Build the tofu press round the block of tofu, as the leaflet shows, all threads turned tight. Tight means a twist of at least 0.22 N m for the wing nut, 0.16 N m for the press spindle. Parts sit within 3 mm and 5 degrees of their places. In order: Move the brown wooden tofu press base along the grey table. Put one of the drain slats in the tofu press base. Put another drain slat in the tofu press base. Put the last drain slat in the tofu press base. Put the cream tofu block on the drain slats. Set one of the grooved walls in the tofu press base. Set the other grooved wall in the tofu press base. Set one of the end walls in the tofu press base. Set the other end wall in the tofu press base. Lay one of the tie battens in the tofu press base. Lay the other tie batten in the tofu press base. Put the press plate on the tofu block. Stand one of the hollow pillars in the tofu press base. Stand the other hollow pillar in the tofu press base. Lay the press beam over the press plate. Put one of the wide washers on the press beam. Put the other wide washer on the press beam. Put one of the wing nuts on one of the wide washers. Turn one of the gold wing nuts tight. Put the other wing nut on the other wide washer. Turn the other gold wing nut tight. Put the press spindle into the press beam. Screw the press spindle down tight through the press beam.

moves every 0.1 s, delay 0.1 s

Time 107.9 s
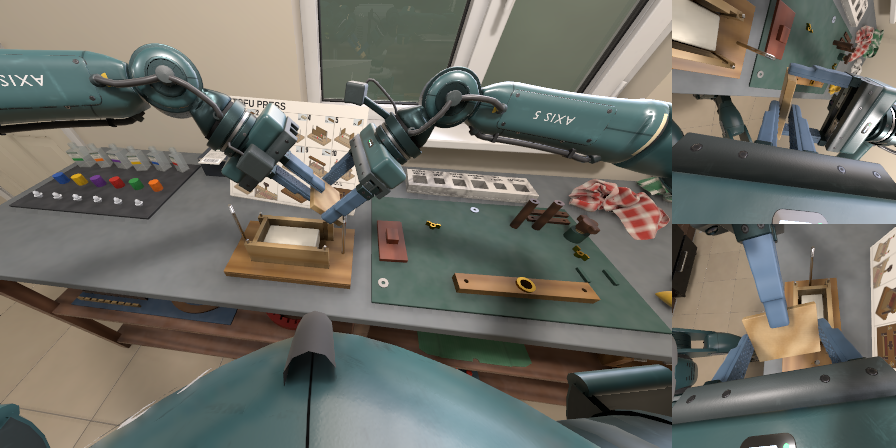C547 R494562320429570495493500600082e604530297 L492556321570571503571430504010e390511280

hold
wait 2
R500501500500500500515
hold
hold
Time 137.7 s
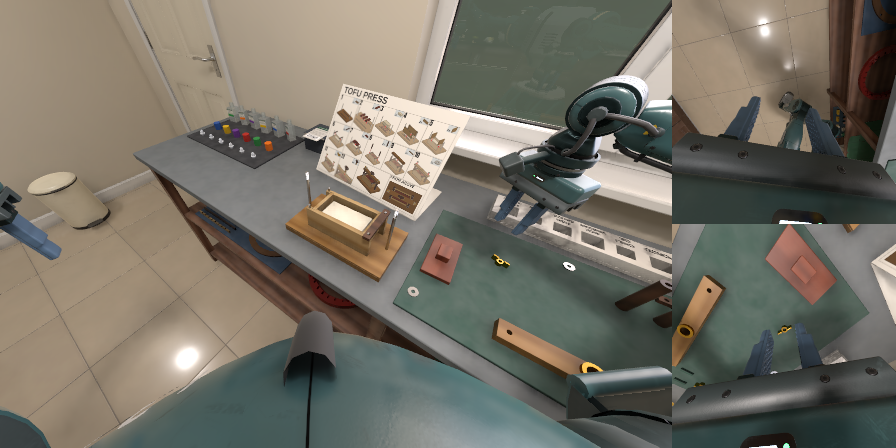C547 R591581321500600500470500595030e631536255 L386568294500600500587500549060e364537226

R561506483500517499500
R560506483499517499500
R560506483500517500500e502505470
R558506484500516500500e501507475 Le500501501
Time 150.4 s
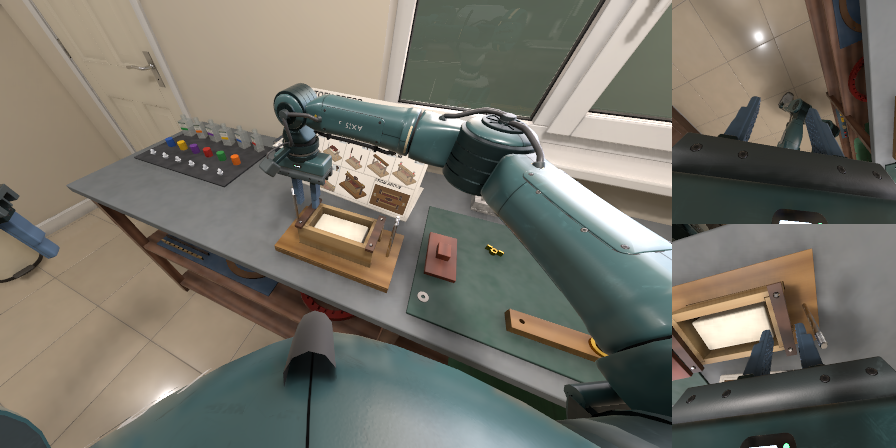C547 R482587350501600500409501540030e548536314 L386567294500600500587500549060e364537227

R514478497500500500512
R528493494
R542503491
R552510488
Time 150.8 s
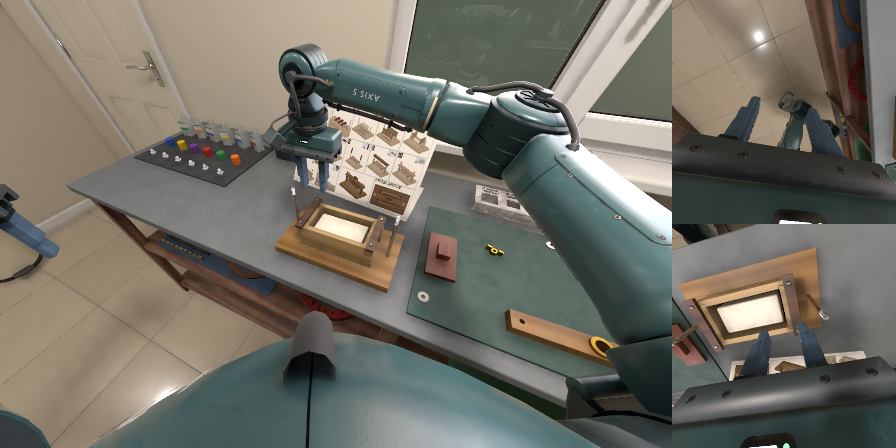C547 R492577347501600500409500540042e562531314 L386567294500600500587500549060e364537227

R559512486500499500500
R562514485
R562515486
R561517486
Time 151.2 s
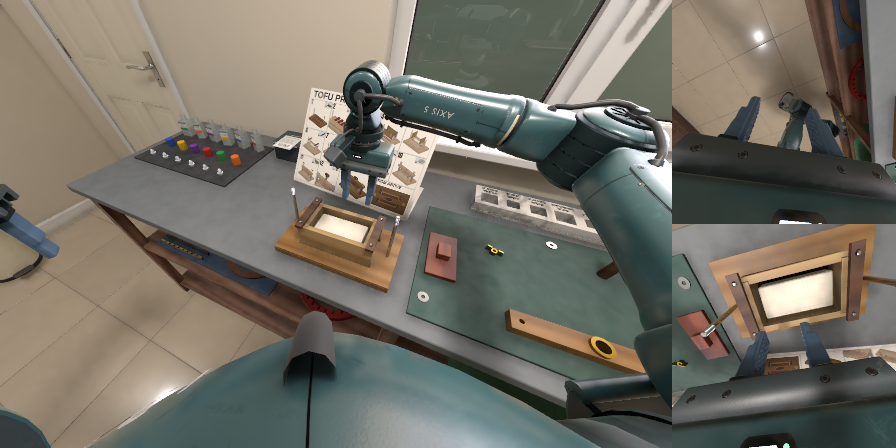C547 R514581342500600501408500540042e582534309 L386567294500600500587500549060e363537227

R560519486499499500500
R560521486
R559523486500499499500
R555524487
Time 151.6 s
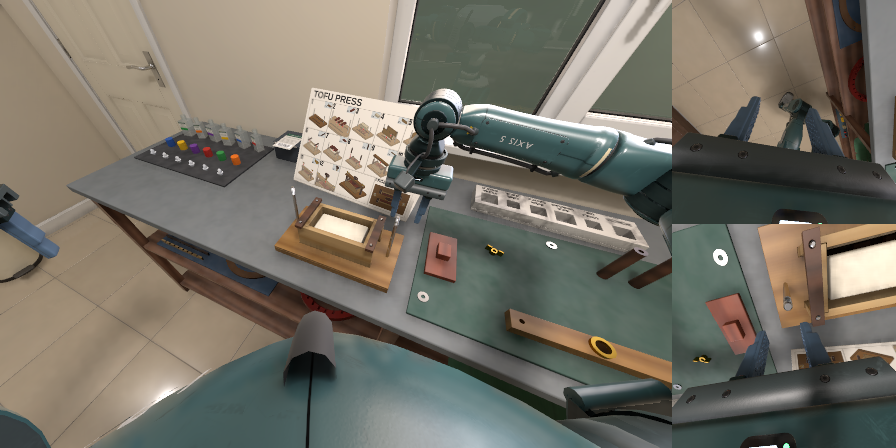C547 R541589336500600500408500539042e605539296 L386567294500600500587500549060e364537227

R549522489
R536516492
R522510495500499500500
R511505497
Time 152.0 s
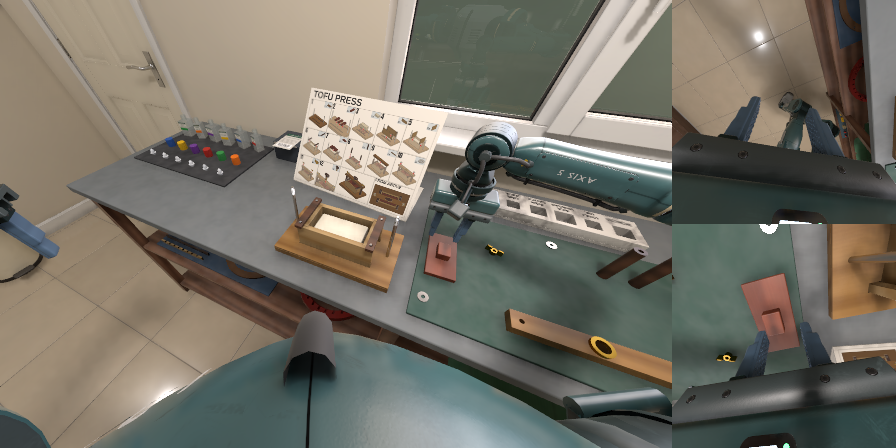C547 R562599331500600500407500538042e619542281 L386567294500600500587500549060e363537227

hold
hold
hold
R501509502
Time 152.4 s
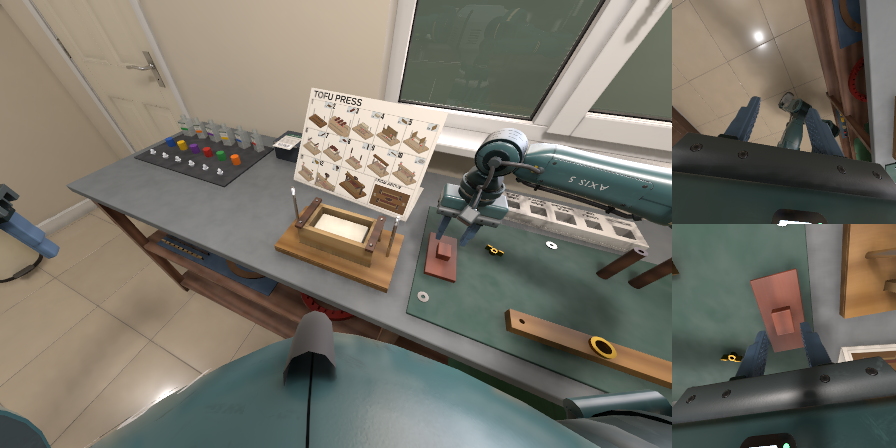C547 R565600330500600500407500537042e620542279 L386567294500600500587500549060e364537227

R503518502
R502523502
R501523501e499504501
R500519500e499503501
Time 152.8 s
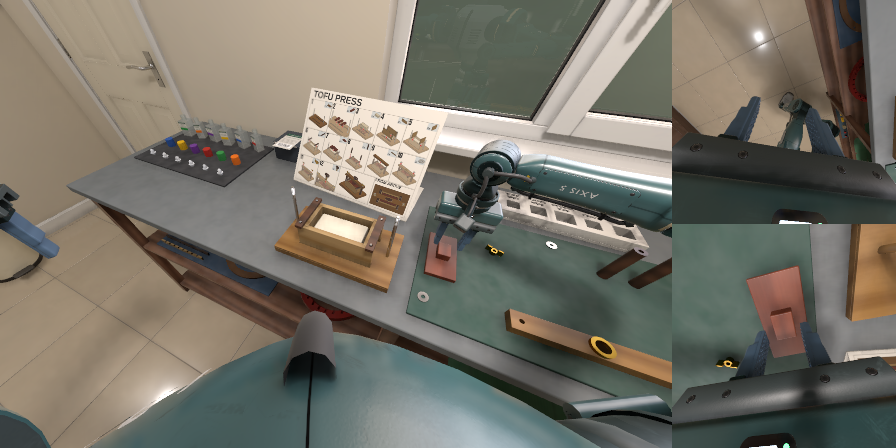C547 R565608331500600500407500537042e620545279 L386567294500600500587500549060e364537227

R500514500e499503501
R501508500
hold
hold
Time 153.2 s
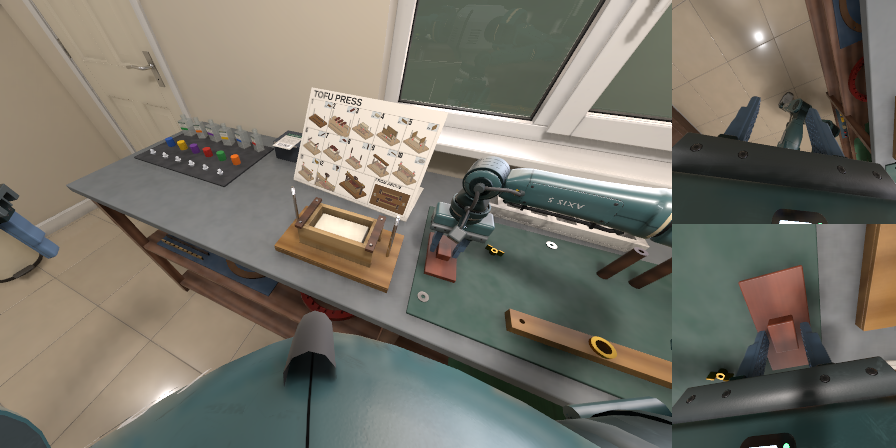C547 R566613330500600500407500537042e620545279 L386567294500600500587500549060e364537227

R500499500500500500460
R500499500500500500460
R500500500500500500463
hold
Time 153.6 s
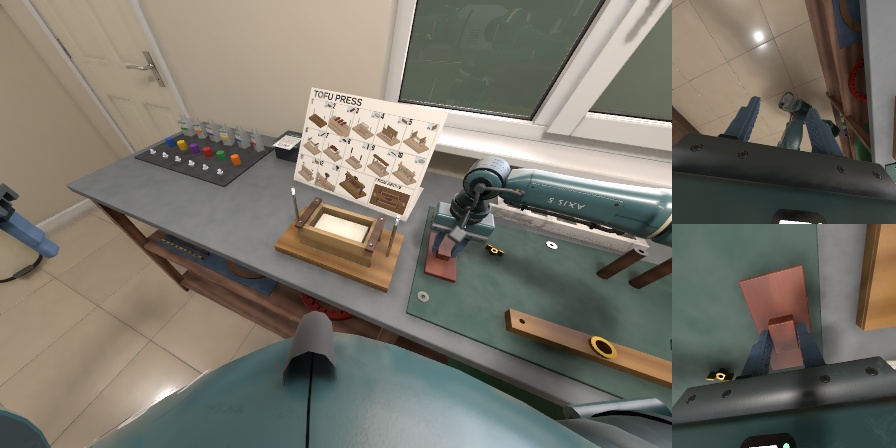C547 R566613330500600500407500537030e620545279 L386567294500600500587500549060e364537227

hold
hold
R499490500
R497479500500502500500
R491466501500506500500
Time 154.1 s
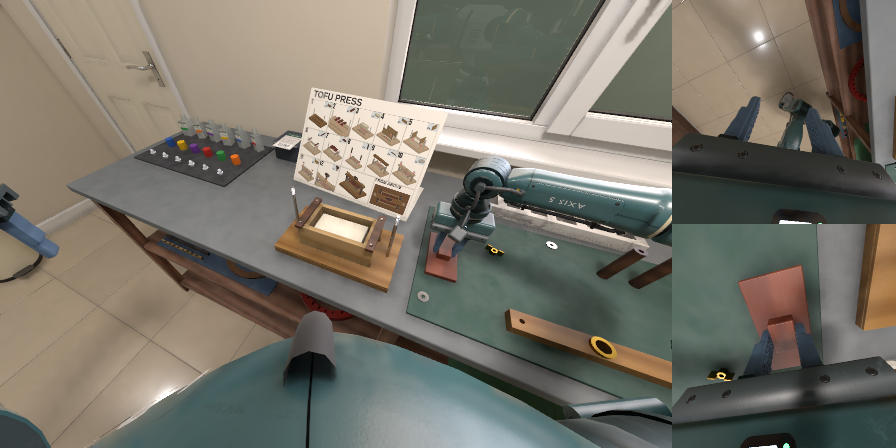C547 R565611330500600500407500537029e620545279 L386567294500600500587500549060e363537227

R484456502500511500500
R479449503500514500500
R477446504500516500500
R477446504499516500500e484479519
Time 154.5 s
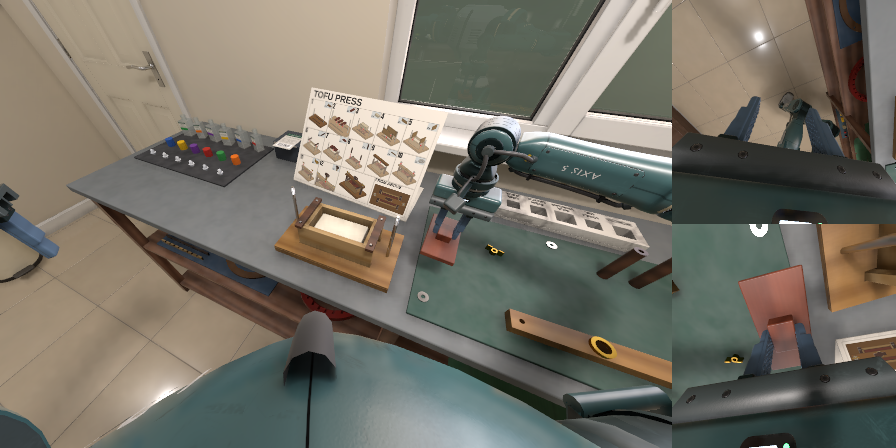C547 R558590332500600501416500554029e616538285 L386567294500600500587500549060e364537227

R478452503499516500500
R477464503500517500500
R475478504500518500500
R467490506500524500500
